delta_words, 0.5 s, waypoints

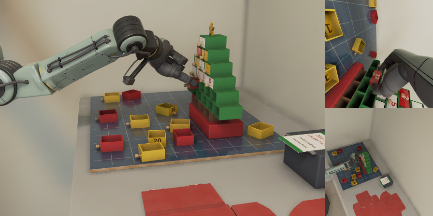R 75 227 956, 81 56 16, -19 1 98, 23, tips 19 27 148, 20 84 150, 8 54 76, -13 51 67. Base. Camera 363, 0 31 95, 100 1 0

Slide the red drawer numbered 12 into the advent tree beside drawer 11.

R right 0 tipaway 0 open 1t500498500i500501500m500500500r500499500 B500500500
